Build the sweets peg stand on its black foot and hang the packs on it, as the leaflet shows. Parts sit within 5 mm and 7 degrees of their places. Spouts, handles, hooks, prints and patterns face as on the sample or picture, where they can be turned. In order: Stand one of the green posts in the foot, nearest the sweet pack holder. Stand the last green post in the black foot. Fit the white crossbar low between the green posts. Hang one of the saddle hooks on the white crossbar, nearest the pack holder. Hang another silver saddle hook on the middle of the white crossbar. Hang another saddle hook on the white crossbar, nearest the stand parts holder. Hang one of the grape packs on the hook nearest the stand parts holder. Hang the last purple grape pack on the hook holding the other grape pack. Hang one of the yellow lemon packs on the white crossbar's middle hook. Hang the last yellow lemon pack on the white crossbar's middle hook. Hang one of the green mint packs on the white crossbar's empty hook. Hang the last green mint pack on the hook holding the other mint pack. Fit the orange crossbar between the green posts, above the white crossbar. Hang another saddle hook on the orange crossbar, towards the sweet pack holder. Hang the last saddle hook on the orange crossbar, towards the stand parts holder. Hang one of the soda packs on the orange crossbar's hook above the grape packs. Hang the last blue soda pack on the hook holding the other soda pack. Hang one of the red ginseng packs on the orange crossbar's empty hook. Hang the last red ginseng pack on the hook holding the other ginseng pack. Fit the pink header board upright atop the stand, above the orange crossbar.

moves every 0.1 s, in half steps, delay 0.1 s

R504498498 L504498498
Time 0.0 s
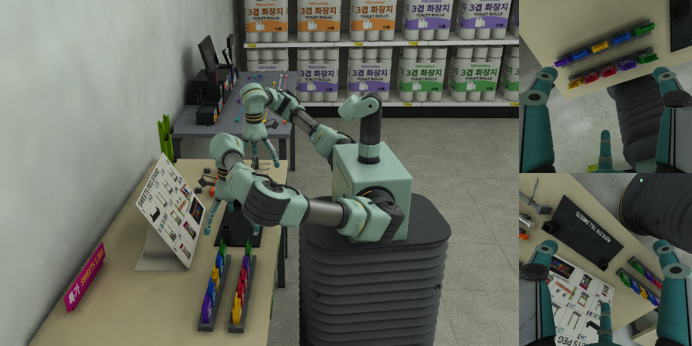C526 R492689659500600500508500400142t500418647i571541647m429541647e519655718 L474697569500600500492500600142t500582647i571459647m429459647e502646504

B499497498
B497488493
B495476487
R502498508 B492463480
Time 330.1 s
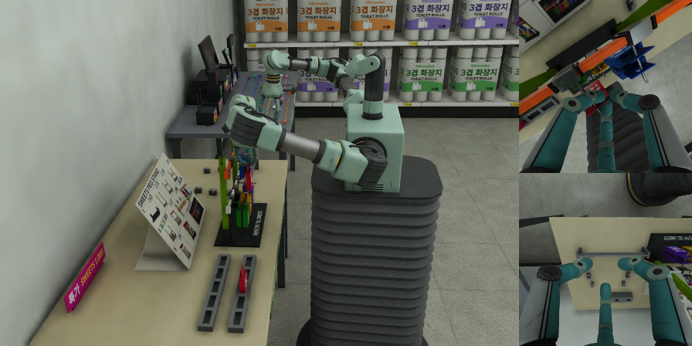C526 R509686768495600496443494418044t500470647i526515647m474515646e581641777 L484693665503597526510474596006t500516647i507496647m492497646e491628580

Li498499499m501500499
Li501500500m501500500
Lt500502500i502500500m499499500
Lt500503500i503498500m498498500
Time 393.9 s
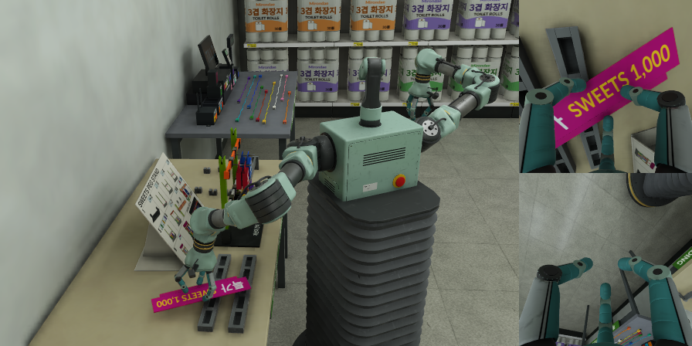C526 R661686754494600503401494509044t500470647i526515647m474515646e703641697 L449748555479598496405479476063t500533642i539483645m461483646e503647519

L572498500501546498500e497416521
L567498500501542498500e498430520
L560500500500538500500e497446517
L542506499502528501500e499472509
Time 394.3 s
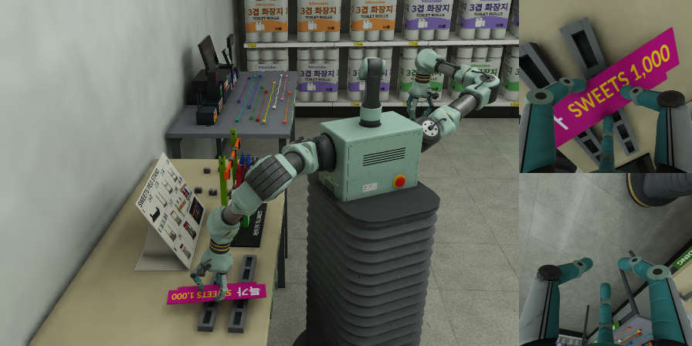C526 R661686755494600502401494509044t500470647i526515647m474515646e703641697 L460748555480598502402480501063t500533642i539483645m461483646e503635522

L525512501
L510512499
L503508499501502498500
hold
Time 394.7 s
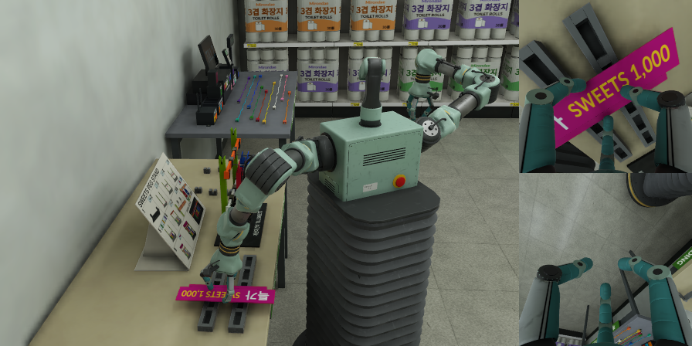C526 R661686755494600502401494509044t500470647i526515647m474515646e703641697 L465750556479598504403479510063t500533642i539483645m461483646e503635522

hold
hold
hold
hold
L499498497
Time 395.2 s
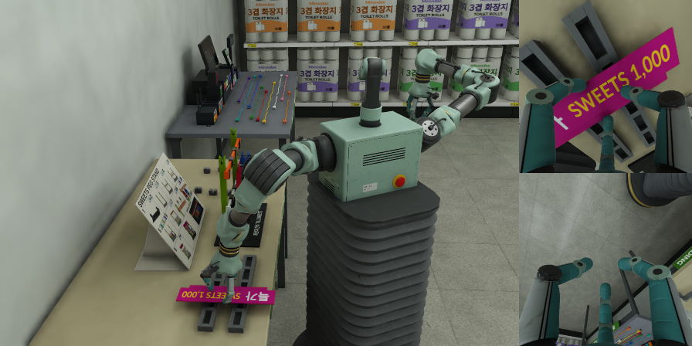C526 R661686755494600502401494509044t500470647i526515647m474515646e703641697 L464750555480598504403480510063t500533642i539483645m461483646e502635522

L499500497
hold
L499500497
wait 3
L498498499500508500500
L497498498500518500500
L494498499500528500500
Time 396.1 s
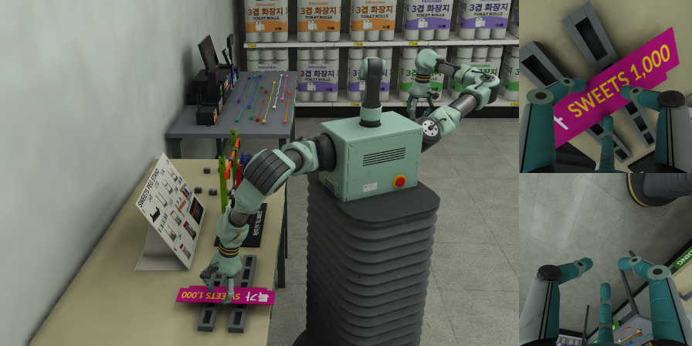C526 R661686754494600502401494509044t500470647i526515647m474515646e703641697 L464750555480598505403480512063t500533642i539483645m461483646e501634523

L492498498500536500500
L489498498500542500500
L488498497499548502500
L487500499500552500500
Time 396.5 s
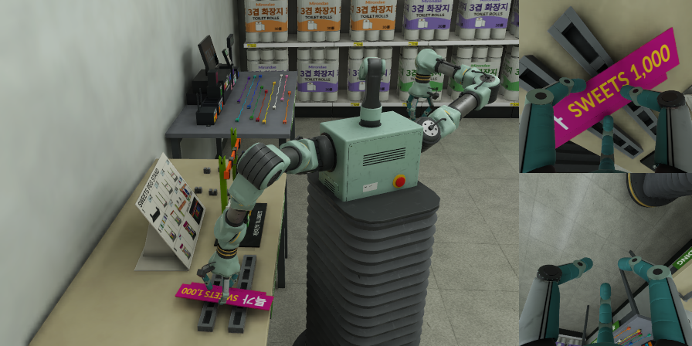C526 R661686755494600502401494509044t500470647i526515647m474515646e703641697 L463750556481598509407480532063t500533642i539483645m461483646e495630527

L485500498500554500500
L487500499500554500500
L485498498502554501500
L487498499502554501500
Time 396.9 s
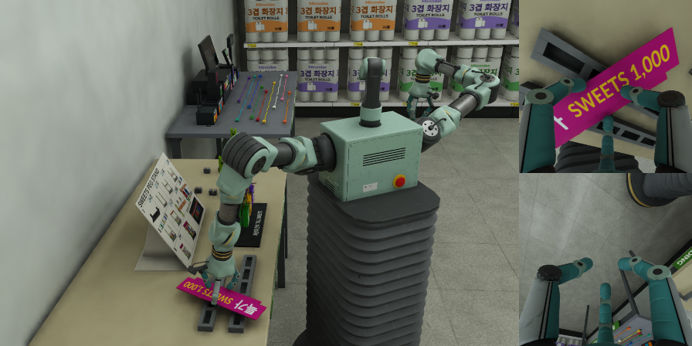C526 R661686755494600502401494509044t500470647i526515647m474515646e703641697 L461750556484598513419480555062t500533642i539483645m461483646e488627532

L488498497502554501500
L487498499500554500500
L487498499500554500500
L487498499500552500500
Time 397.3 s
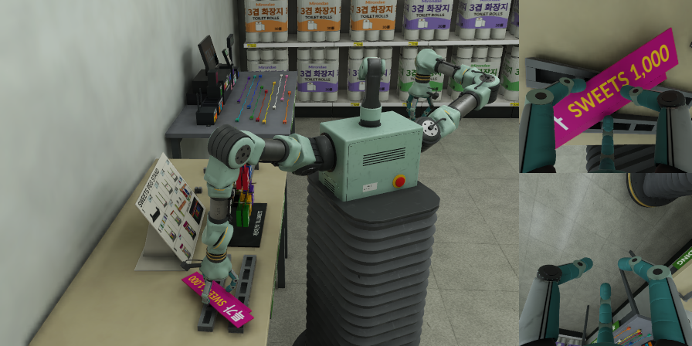C526 R661686755494600502401494509044t500470647i526515647m474515646e703641697 L458750556489598518444479580062t500533642i539483645m461483646e476624542

L487500499499552502500
L487500499499552502500
L485498498499554502500
L487498499502554501500e458504545
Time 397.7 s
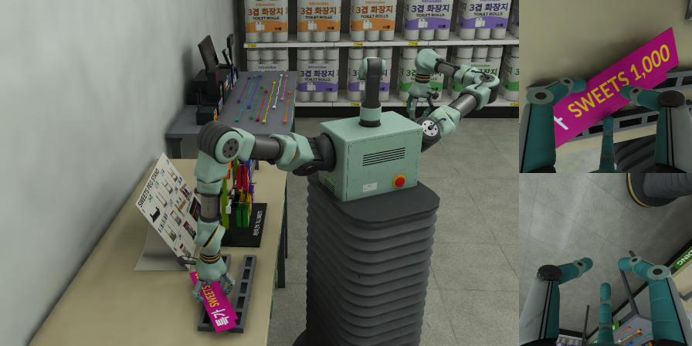C526 R660686755494600502401494509044t500470647i526515647m474515646e703641696 L456751556495598520470479593062t500533642i539483645m461483646e470624548

L487498499502552501500e461504544
L488500500500548500500e466506538
L489500498500542500500e472508532
L492506498500530500500
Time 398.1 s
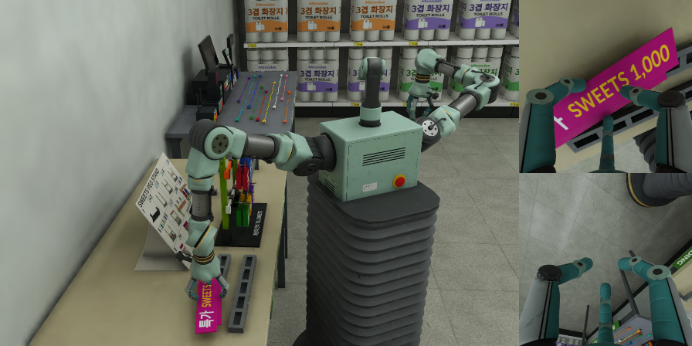C526 R660686755494600502401494509044t500470647i526515647m474515646e703641696 L454751556501598521499479598062t500533642i539483645m461483646e464625555

L497512498500518500500
L498518499
L500518500
L500512500
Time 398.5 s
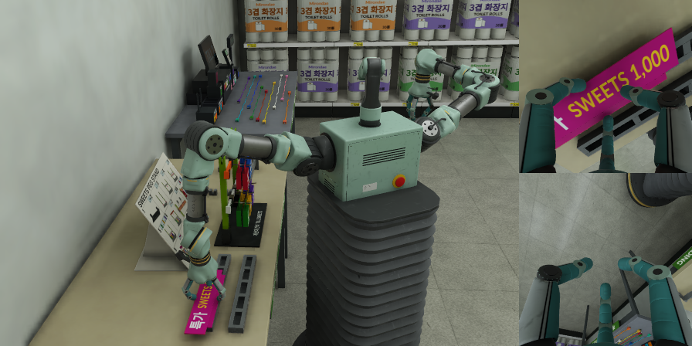C526 R660686754494600502401494509044t500470647i526515647m474515646e703641696 L453753556503598521510479597063t500533642i539483645m461483646e462628556

hold
hold
hold
Li487504497m512503498
Lt500505502i492501499m507500499
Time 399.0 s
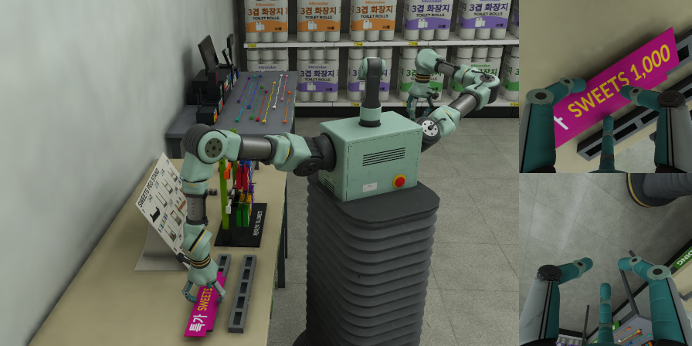C526 R660686754494600502401494509044t500470647i526515647m474515646e703641696 L453754556503598521510479597062t500533642i539483645m461483646e462628555

Lt500515504i502495502m497495501
Lt500522504i510491502m490491501
Li511490501m489490500
Lt500510501i509491501m492492500
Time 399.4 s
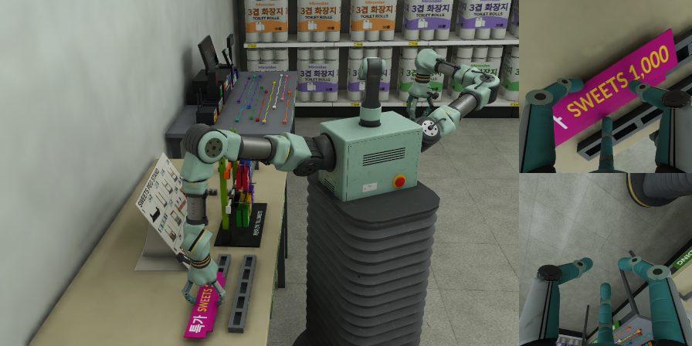C526 R661686754494600502401494509044t500470647i526515647m474515646e703641696 L453754556503598521510479597088t500553646i546476647m454476647e462628555

Li503496500m497496500
hold
hold
Lm501500500
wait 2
L501498498
L501492498
L501484498
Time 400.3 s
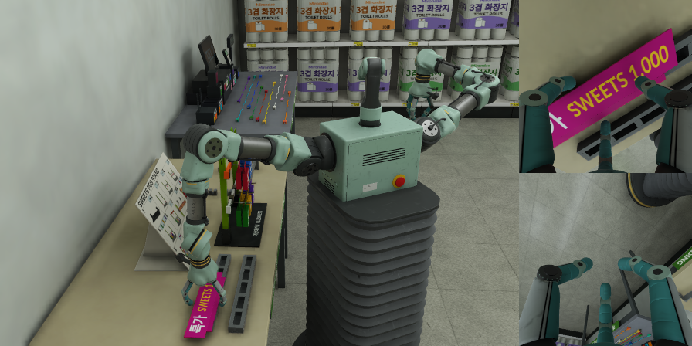C526 R660686754494600502401494509044t500470647i526515647m474515646e703641696 L453754556503598521510479597096t500556647i549472647m451472647e462628555

L502468497
L502456497502502501500
L501448498
L502448497
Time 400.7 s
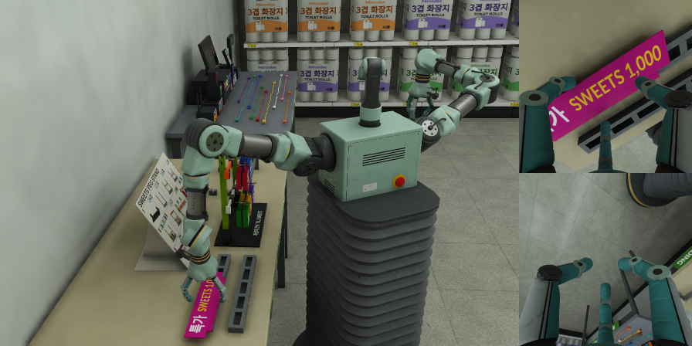C526 R660686754494600502401494509044t500470647i526515647m474515646e703641696 L453749556503598521510479597096t500556647i549472647m451472647e463625557

L501456498
L502466497
L501480498
hold
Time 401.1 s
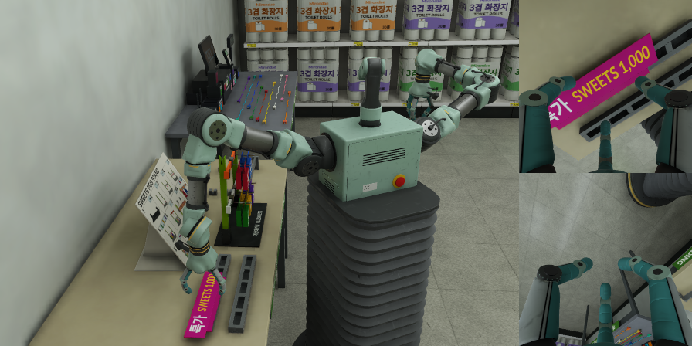C526 R661686755494600502401494509044t500470647i526515647m474515646e703641696 L453742556503598521511479597096t500556647i549472647m451472647e465618560

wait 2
Lt500501500i501500500m499499500
Lt500508501i507497501m493496501
Lt500516501i515492501m485492501
Lt500521500i519489500m481489500
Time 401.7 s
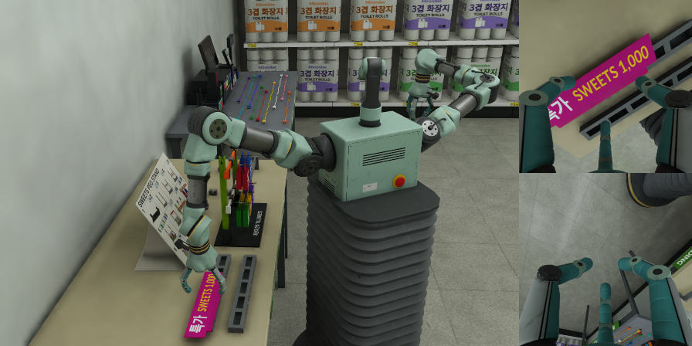C526 R661686754494600502401494509044t500470647i526515647m474515646e703641696 L453742556503598521511479597100t500558647i550471647m450471647e465618560

Lt500517499i516491499m484491499
Lt500510499
Lt500505499i503498499
Lt500502500
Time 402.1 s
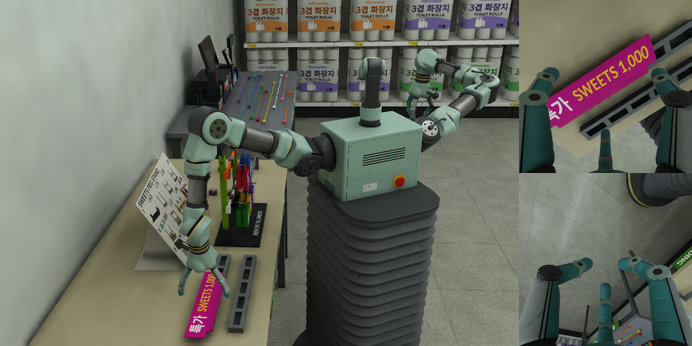C526 R661686754494600502401494509044t500470647i526515647m474515646e703641696 L453742556503598521511479597142t500581647i571460647m429459647e465618560

hold
hold
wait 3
L498498499503508499500t500491500i492504500m508504500
L497498498507516500500t500487500i489506500m511506500
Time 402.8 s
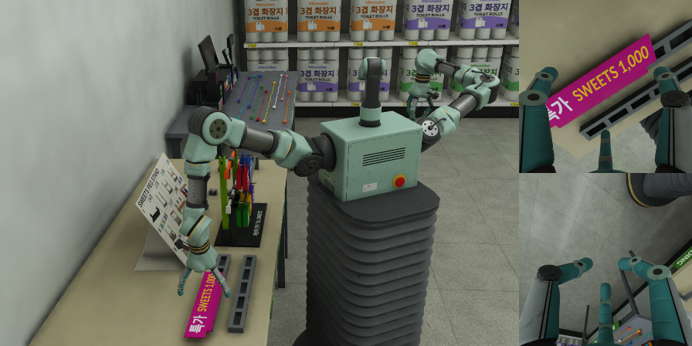C526 R661686754494600502401494509044t500470647i526515647m474515646e703641696 L453742556503598521511479597142t500583647i571459646m429459647e465618560

L495500497510522499500i490506500
L495500497510526499500t500492499i490506500m508505499
L493500496513530498500t500494500i490506500m509505500e483518509
L493500496513536498500t500495500i490506500m509506500
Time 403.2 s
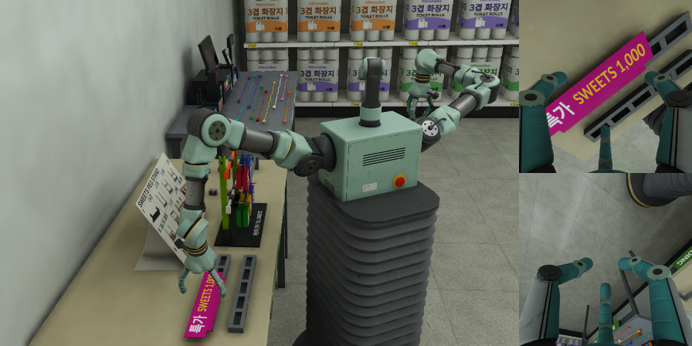C526 R661686755494600502401494509044t500470647i526515647m474515646e703641696 L453742556506597525520474594121t500569647i558466647m441466647e464619559

L491500495515542497500t500494500i490506500m510506500
L489500496517546498500t500493500i490506500m510506500e478530510
L489500496520550498500t500492500i490506500m510505500e476532509
L489500496520550498500t500492500i490506500m510506500e477536508
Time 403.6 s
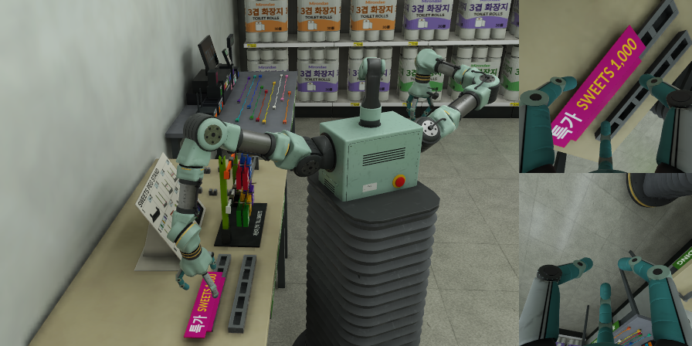C526 R660686755494600502401494509044t500470647i526515647m474515646e703641696 L451742556515594531544465583094t500560647i545474647m454473647e460625561

L489500496520550498500t500492500i490506500m510506500e476536509
L488500497520550498500t500491500i489506500m510506500e478536510
L489500498520550498500t500491500i489506500m511506500e479538509
L488500497520552498500t500489500i489506500m511506500e478540510
